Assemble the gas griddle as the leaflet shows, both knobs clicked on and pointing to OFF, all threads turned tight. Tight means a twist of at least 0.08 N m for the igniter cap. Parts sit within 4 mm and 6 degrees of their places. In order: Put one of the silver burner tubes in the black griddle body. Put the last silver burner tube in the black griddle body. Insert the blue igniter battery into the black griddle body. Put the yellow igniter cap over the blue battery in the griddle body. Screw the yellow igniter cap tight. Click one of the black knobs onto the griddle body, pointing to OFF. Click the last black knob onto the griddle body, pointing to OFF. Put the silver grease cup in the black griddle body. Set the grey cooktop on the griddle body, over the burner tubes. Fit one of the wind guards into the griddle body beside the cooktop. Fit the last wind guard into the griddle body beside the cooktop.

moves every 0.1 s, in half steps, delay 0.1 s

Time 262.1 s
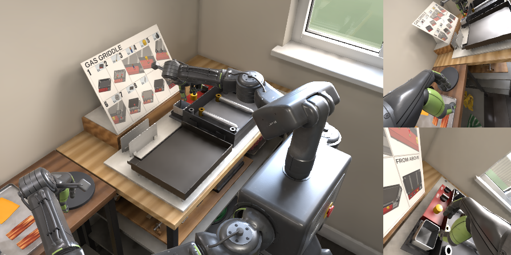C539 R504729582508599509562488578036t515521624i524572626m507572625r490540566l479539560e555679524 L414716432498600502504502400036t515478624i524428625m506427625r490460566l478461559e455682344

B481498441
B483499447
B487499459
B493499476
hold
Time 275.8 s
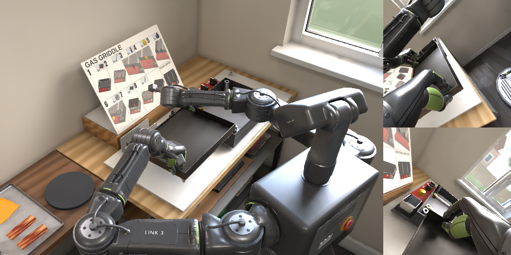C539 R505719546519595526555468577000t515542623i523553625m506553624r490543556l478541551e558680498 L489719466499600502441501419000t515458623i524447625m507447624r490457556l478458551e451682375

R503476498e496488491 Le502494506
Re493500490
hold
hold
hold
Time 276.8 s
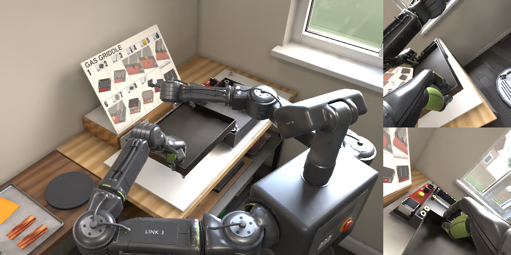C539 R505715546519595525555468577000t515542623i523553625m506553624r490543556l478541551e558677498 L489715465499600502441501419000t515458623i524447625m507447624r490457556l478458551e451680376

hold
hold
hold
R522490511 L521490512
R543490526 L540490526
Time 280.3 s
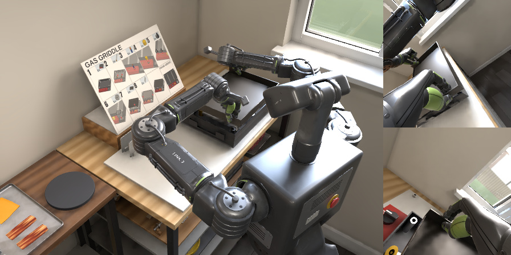C539 R554716610519595525555469578000t515542623i523553625m506553624r490543556l478541551e601675540 L538716530499600500441500419000t516458623i524447625m507447624r490457556l478458551e472674451

B521490501
Rt507542472i495477487 B509496500
R503480483503500501500
R501484487
hold
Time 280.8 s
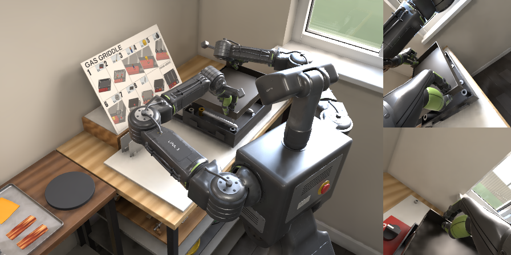C539 R552714616519595526555468577000t515541623i523553625m506553624r490543556l478541551e600674551 L536715536499600501441500419000t516458623i524447625m507447624r490457556l478458551e468673461

hold
hold
hold
L502488492
hold
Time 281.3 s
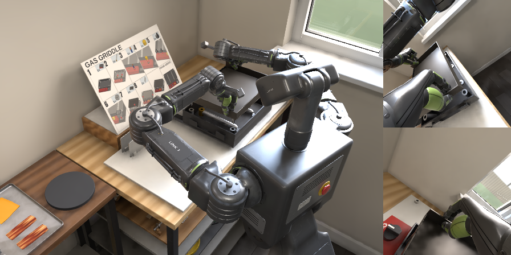C539 R552716617519595525555468577000t515542623i523553625m506553624r490543556l478541551e599675551 L536715537499600501441500419000t516458623i524447625m507447624r490457556l478458551e469673461

hold
R500494493500500500500 L501494494
R501504497 L501498497498500501500
R499508498 L501504497
R499506496 L502506496
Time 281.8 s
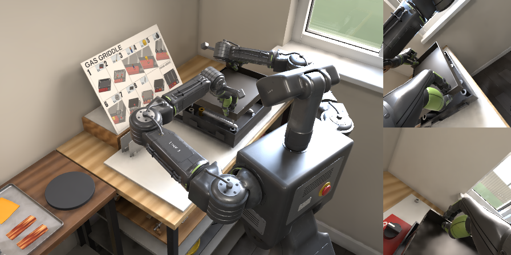C539 R552717617519595525555469578000t515542623i523553625m506553624r490543556l478541551e599675551 L536716536498600500441499419000t516458623i524447625m507447624r490457556l478458551e469674461

R500504493 L503506493500500500500t507460474
R500504493 L502506492
R500508493 L500510493
R500510493 L500512493
R501504494 L499504496
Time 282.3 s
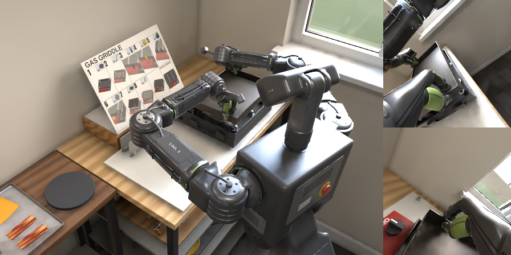C539 R552722617519595525555469578000t515542623i523553625m506553624r490543556l478541551e598678551 L536721536499600500441499419000t516458623i524447625m507447624r490457556l478458551e469676461

hold
hold
R500486493500500500500
hold
R500488493 L500490493
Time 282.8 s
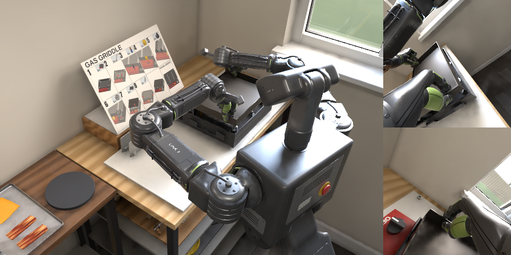C539 R552723617519595524555469578000t515542623i523553625m506553624r490543556l478541551e599679551 L536723537499600500441499419000t516458623i524447625m507447624r490457556l478458551e469677461

R500498493 L501498494
R501506494 L503506493
R501506494502500503500 L503506493501500504500
R503500493502500506500 L503502493502500506500
R503496493 L504498492501500504500
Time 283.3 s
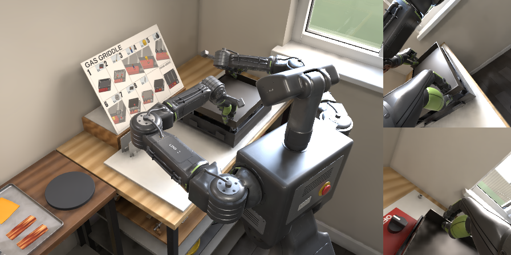C539 R552726617518595525555470578000t515542623i523553625m506553624r490543556l478541551e599680551 L536726537497600500441498419000t516458623i524447625m507447624r490457556l478458551e469678462

R503496493502500503500 L504496492501500504500i493526484m498519488
L503494493
hold
hold
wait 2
R501496494t503523490i497488495m499489494 L500496493t503478490i496514494m500510495
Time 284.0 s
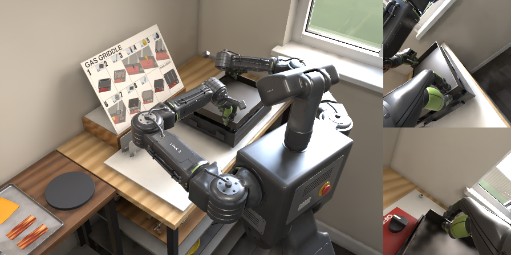C539 R552727617515596525556470577000t515542623i523553625m506553624r490543556l478541551e601681551 L536727536495600501441497419000t515458623i524447625m506447624r490457556l478458551e470678462

Rt499500500i500499500m500499500 Lt500499500i500501500m500501500
Rt500498500i500502500m500502500 L501494494t500502500i501498500m500498500
Rt500497500i501504500m500504500 L501496494500500500500t501504499i501497499m499497499
Rt500493500i500508500m500508500r500499502l500499502 Lt500508500i500492499m500492499r500501502l500501501
Rt500491500i501508500m500508500r500497503l501497503 Lt500509501i500491500m500491501r500503503l501502505
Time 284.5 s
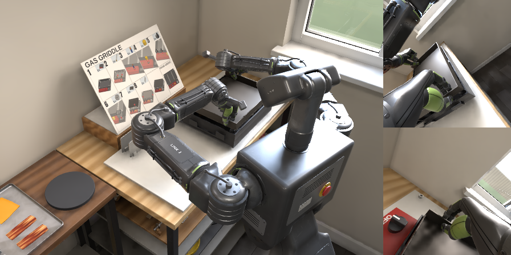C539 R552727616515595526556470577004t515538624i523557625m506557624r490542556l478541551e600681551 L537726536495600501441498419003t515462623i523444625m506443624r490457556l478458551e470678462

Rt500494500i500505500m500505500r500499506l501498505 Lt500506501i500494500m500495501r500502506l500501503
Rr500499504 L499500498i500498501m500499501r500501504l501502503
R499484496m500500501 L498486497l501502503
R501460494t500500501r500500502l500500502 L499460496r500500502
R487444485500494500500r500500502e496470498 L485438489500498500500r500500502l500500502e492468488
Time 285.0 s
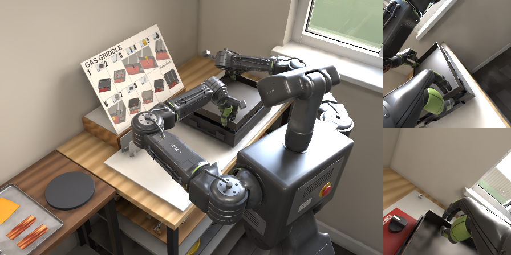C539 R552725616516595526556470577018t515531624i523563625m506563625r490540562l479539556e600681551 L536725536495600501441498419018t515469624i524436626m506437625r490460562l479461557e470678462

R462442466497482499500r500500502l500500502 L459428480500494500500r500500502l500500502e479460473
R440454449496474498500r500500502 L432442469502492499500r500500502e461474454
R423478439496468498500r500500502l500500502 L413468458502490499500m501500500r500500502e448494439
R416494434497464499500i501499501 L399488453499488498500e444506429
R417498433497464499500 L399496456499486498500e449508426
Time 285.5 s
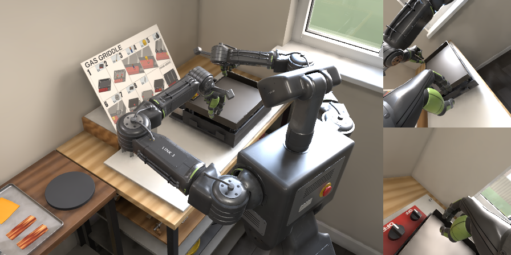C539 R538715605511596526538472588017t515531625i523563625m506563625r490540565l478539559e598674551 L520711529495600501447499415018t515469624i524436626m506437625r490460565l479462559e462671452

R420498434496464498500i500499500m500499500l501500500 L402496456500486500500
R421498435494464499500 L402496454500488500500
R420496434494464499500t500501500 L402494454500488500500
R417498433494464499500e460494489 L402496454499486498500
R419498437497464499500 L403494455499486498500e478506426
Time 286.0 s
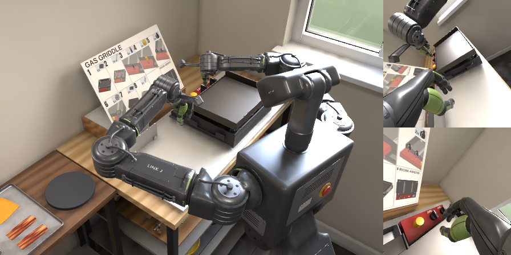C539 R515715588504597524505476597016t515531625i523562625m506562625r490540566l479539560e590674549 L492711517496600501459499409018t515470624i524436626m507437625r490460566l479461559e449674431

R419496437497464499500 L400494455500486500500e483506429
R420496434496464501500 L402494456500488500500e487508431
R421498435494464499500 L403496455500488500500
R421498438494464499500t500501500i500499500m500499500 L402496456500486500500
R422498437496464501500 L404494457499486498500
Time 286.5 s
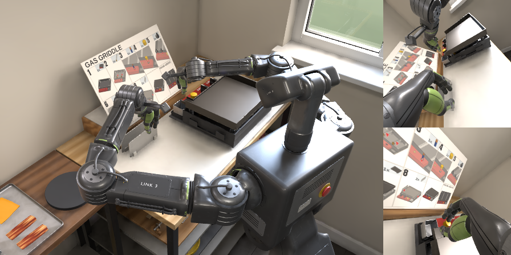C539 R491715570497598520471480594015t515532625i523562625m506562625r490540566l479539560e578673545 L464710505497600501470500404018t515470624i524436626m507437625r490460566l479461559e444676411

R421498435497464499500 L404494457500488500500
R419498437497464499500e448502470 L404494457500488500500
R419498437496464501500i500499500e448500468 L403494458500486500500
R422498437496464501500e449504465 L404494457500486500500
R423502439496464501500m500499500 L418496462500488500500
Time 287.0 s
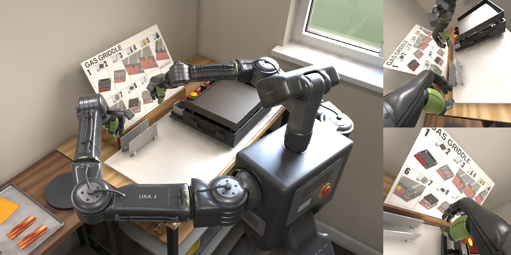C539 R467715552492599514441484579013t515533625i523561625m506561625r490540566l479539560e565674538 L437709493499600501483501401018t515470624i524436626m507437625r490460566l479461559e444679398

R423504439496466501500 L436496471500492500500e502496489
R431520446496468501500 L460494481498494501500
R450546459497476499500 L485494493
R470562474498486501500 L500498500
R488558489499492503500
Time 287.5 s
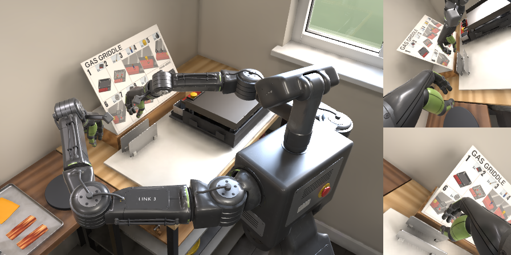C539 R449723538490599508421487560013t515532625i523560625m506560625r490540566l479539560e551679527 L423708488499600501489501401018t515470624i524436626m507437625r490460566l479461559e444678395

R501542497
hold
R504500499
L503496498
hold
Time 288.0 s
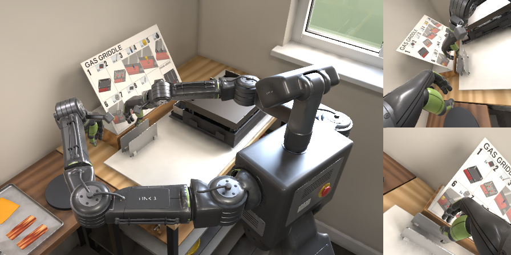C539 R447731537489599508420487558013t515532625i523560625m506560625r490540566l479539560e550684526 L424708488499600501489500401018t515470624i524436626m507437625r490460566l479461559e444678395

hold
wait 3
R501498502 L504498502
hold
L503498501
hold
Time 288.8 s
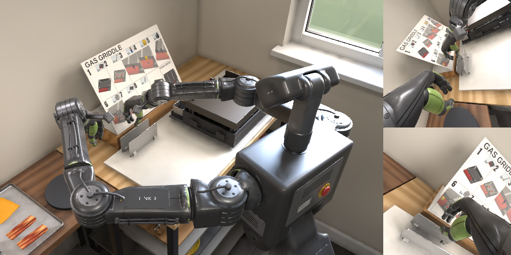C539 R447731538489599508420487558013t515532625i523560625m506560625r490540566l479539560e550684526 L424708488499600501489500401018t515470624i524436626m507437625r490460566l479461559e444678396

hold
R507518503
R509538506
R508540504500502500500
R504530502e498510494
R504516499
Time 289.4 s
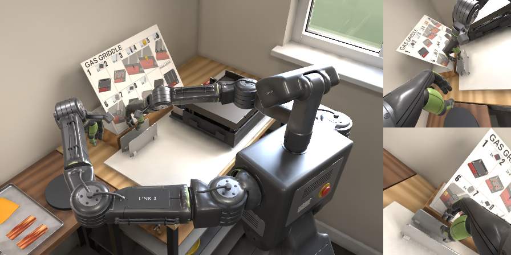C539 R448737539489599508420487558013t515532625i523560625m506560625r490540566l479539560e550688526 L424709488499600501489500401018t515470624i524436626m507437625r490460566l479461559e444678396

hold
hold
Rt500506500i500495500m500495500
R503498501
Rt500506500i500495500m500495500
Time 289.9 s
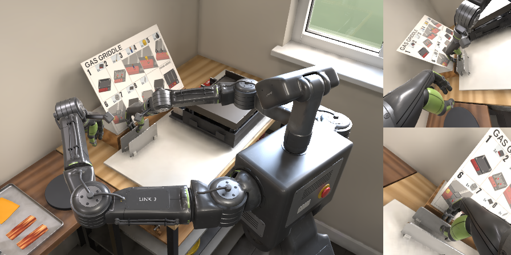C539 R448739539489599508420487559010t515534625i524559626m506559626r490540566l479539560e550688526 L424708488499600501489501401018t515470624i524436626m507437625r490460566l479461559e444679396

Rt500506500i500494500m500494500
Rt500505500i500495500
Rt500508497i499497498m500497498r500500499l500500499
Rt502517492i498494496m499494495r500500497l500500497
Rt503523489i498492495m499491494l501500497
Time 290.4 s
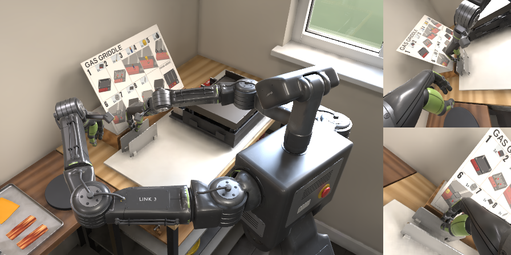C539 R448739539489599508420487559000t515539626i524553626m507553626r490540566l479539559e550688526 L424708488499600501489500401018t515470624i524436626m507437625r490460566l479461559e444679396

Rt502520491i498491496r500500497
R503492498i498490496m499490495r500500497l501501497
R504472499
R506446498501498502500r500500497l500500498
R514420500502494499500r500501497l500500498
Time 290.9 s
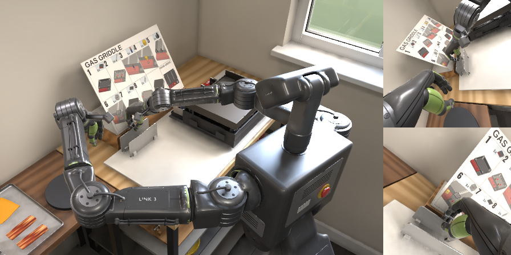C539 R448738539489599508420487559000t515541624i524554625m506554625r490540561l479540555e550687526 L424709488499600501489500401018t515470624i524436626m507437625r490460566l479461559e444679396

R526406502501486497500
R544404504499474498500
R565416506501460497500r500501498l500501499e566466554
R583438508501448497500e581480561
R594458510499442496500e588494556
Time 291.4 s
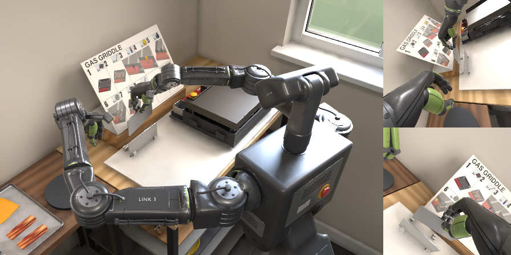C539 R456715539490599507410488542000t515541624i524554625m506554625r490541558l479540553e560677535 L424708488499600501489500401018t515470624i524436626m507437625r490460566l479461559e444678396

R599476509500438493500r499501499l500501499
R597480506501438494500
R597482506499438496500
R598486508500438493500
R596488509500438493500
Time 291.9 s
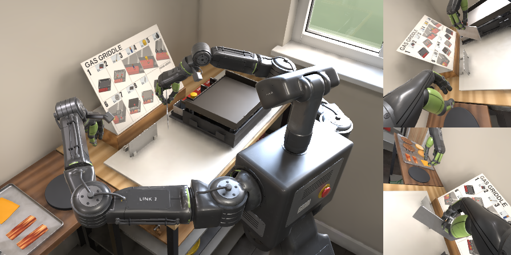C539 R482707541491600502401492487000t515541624i524554625m506554625r490542556l478541551e583679547 L424708488499600501489501401018t515470624i524436626m507437625r490460566l479461559e444679396

R595486507498436494500
R598488508498438494500
R595494507500440493500e531502506
R583518508500446493500
R568544507499456496500
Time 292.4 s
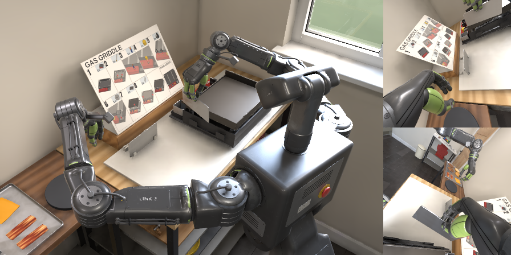C539 R508704543496600499425497434000t515541624i524554625m506554625r490542556l478541551e595682551 L424708488499600501489500401018t515470624i524436626m507437625r490460566l479461559e444679396

R541558503499474496500
R517554500
R506532498499498498500
R504510499
hold
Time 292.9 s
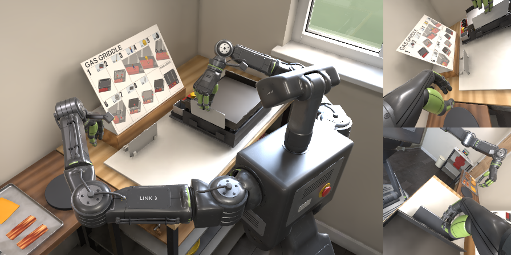C539 R517717544499600498440498420000t515541624i524554625m506554625r490542556l478541551e599689551 L424709488499600501489500401018t515470624i524436626m507437625r490460566l479461559e444679396

hold
hold
R502498499
hold
R499498498
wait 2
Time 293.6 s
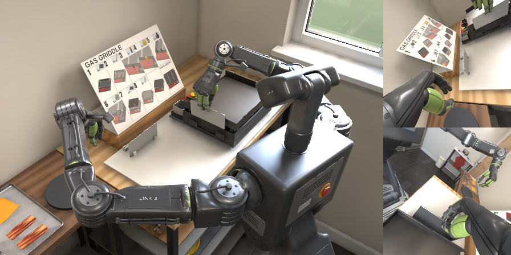C539 R517717544499600498440498420000t515541624i524554625m506554625r490542556l478541551e599689551 L424708488499600501489500401018t515470624i524436626m507437625r490460566l479461559e444679396

hold
R504498499499500503500
R507498500
R508498502498500504500
R507500503
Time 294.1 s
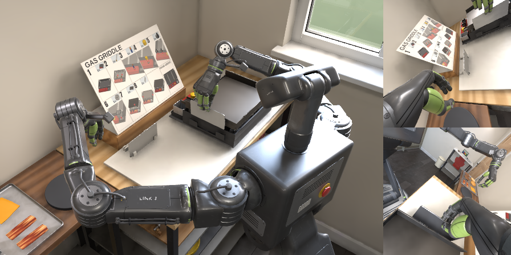C539 R517717544498600498440497420000t515541624i524554625m506554625r490542556l478541551e599689551 L424708488499600501489500401018t515470624i524436626m507437625r490460566l479461559e444679396

R506510501
R504520499
R504520502502500499500
R505514504503500498500
R504512502
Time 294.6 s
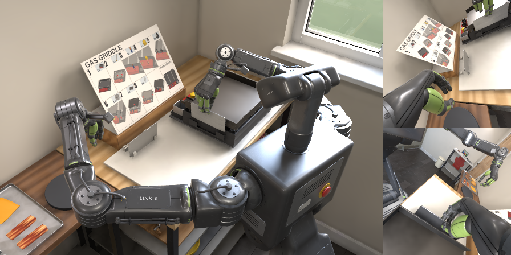C539 R518721545498600498440497420000t515541624i524554625m506554625r490542556l478541551e601691551 L424708488499600501489500401018t515470624i524436626m507437625r490460566l479461559e444679396

R504514499
R504514499
R504512499
hold
hold
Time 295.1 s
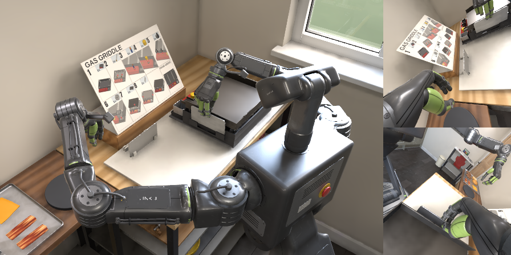C539 R518725545498600498441498420000t515541624i524554625m506554625r490542556l478541551e601693551 L424708488499600501489500401018t515470624i524436626m507437625r490460566l479461559e444679396

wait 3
R503504501503500498500
R503506501507500495500t503518492i497489495m499489494r500501500
R503508501507500495500
R503510501505500497500t502514495i498492497m500492496e496490501
R503508501503500498500t501505499i500497499m500497499e500492500
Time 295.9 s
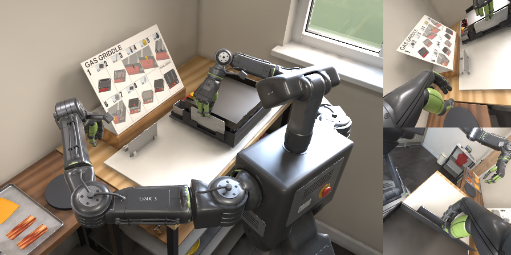C539 R518726544501600502441502420000t515541624i523554625m505554625r490543556l478541551e600693551 L424708488499600501489501401018t515470624i524436626m507437625r490460566l479461559e444679396

R503504501t500499500i501501500m500501500r500499500e497500499
Rt500497500i500503500m500503500
R503502498t500495500i500504500m500504500
hold
Rt500494501m500502500
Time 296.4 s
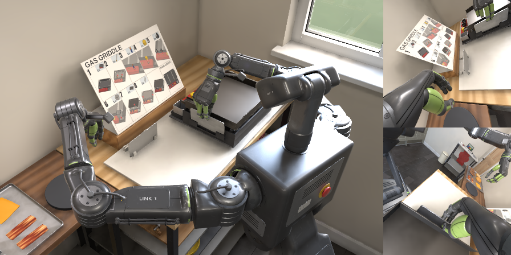C539 R517727544502600504441504420001t515541623i524558625m506558625r490542556l478541551e600692551 L424709488499600501489500401018t515470624i524436626m507437625r490460566l479461559e444678396

Rt500494501
Rt500493501
Rt500493501
Rt500492502
Rt500491502
hold
Rt501491502
Rt501490502
hold
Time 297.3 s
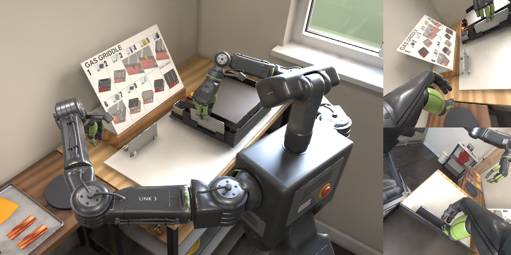C539 R517727543502600504441504420006t515539623i524559625m506560625r490542556l478541551e600692551 L423708488499600501489500401018t515470624i524436626m507437625r490460566l479461559e444678396

Rt501490502
hold
hold
hold
hold
Rt500490502
hold
hold
hold
Rt501490502
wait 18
Rt501489503
hold
hold
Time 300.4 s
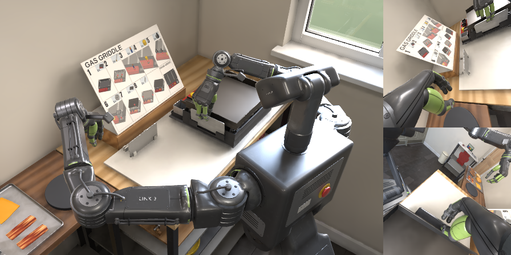C539 R517727543502600504441504419008t515536624i524559625m506560625r490542556l478541551e600692551 L423708488499600501489500401018t515470624i524436626m507437625r490460566l479461559e444678396

hold
hold
Rt501491501
hold
R503484505500504500500
R499460503500506500500m500501500
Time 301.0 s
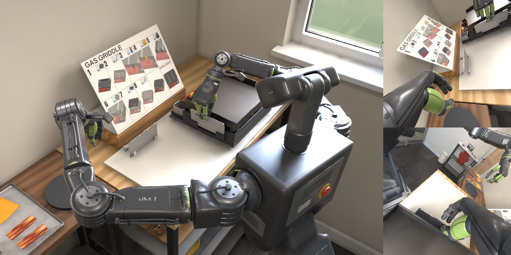C539 R517727543502600504441504419009t515536624i524559625m506560625r490542556l478541551e600692551 L423708488499600501489500401018t515470624i524436626m507437625r490460566l479461559e444678396

R473462497501524502500t501490501i500501500r500498503l501498503
R440482488499546503500t500493500i499502500m501501500r500499506l501498506
R420500480499558503500t499503499r500499505l500500504
R415506479499562503500t499506499m500501500l500500502
R415508479499564503500i500501500m500501500r500500502l500500502e457490491
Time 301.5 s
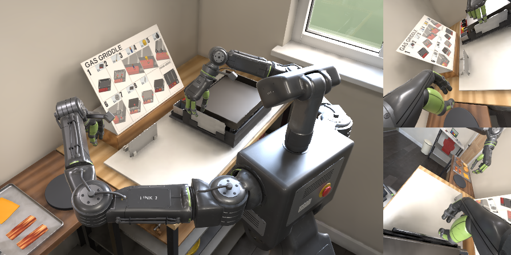C539 R506721542502600503419504441020t516526625i524561625m506561625r490541561l479540556e595689550 L424708489498600501489500401018t515470624i524436626m507437625r490460566l479461559e444678396

R417510482499564503500m500501500r500500502e448484488
R417510482501564504500m500501500r500500502e443482484
R417510482501564504500i500501500m500501500r500500502l500500502
R419508481501562504500r500500502
R418508479501562504500t500499500i500501500m500501500
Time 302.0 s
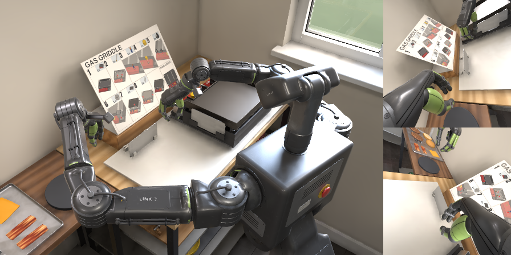C539 R482725537502600502400502498016t515531624i524562625m506562625r490540564l478540558e580685546 L424709488499600501489500401018t515470624i524436626m507437625r490460566l479461559e444679396

R417510482501564504500
R420512483499562503500l501499500
R435516484499552503500
R458522488502536503500
R479518495501520502500
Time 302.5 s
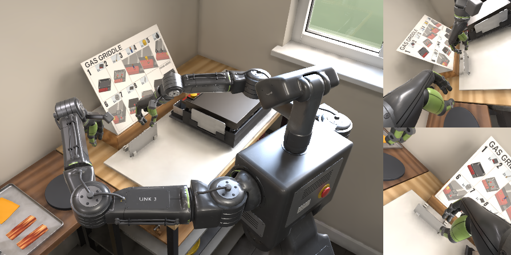C539 R460728533501600500414500551018t515530624i524563625m506563625r490540566l479539559e557683533 L423709488499600501489500401018t515470624i524436626m507437625r490460566l479461559e444679396

hold
R503500501
hold
R503498498
hold
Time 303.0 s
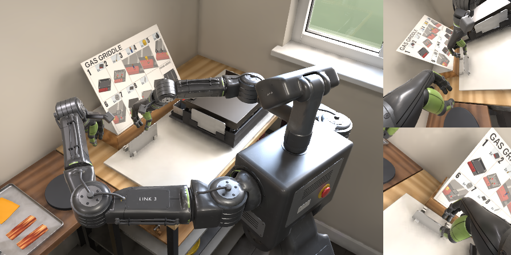C539 R457731532500600501419500558018t515530624i524563625m506563625r490540566l479539559e553684529 L424708488498600501489500401018t515470624i524436626m507437625r490460566l479461559e444679396

hold
hold
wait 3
R506498501
hold
hold
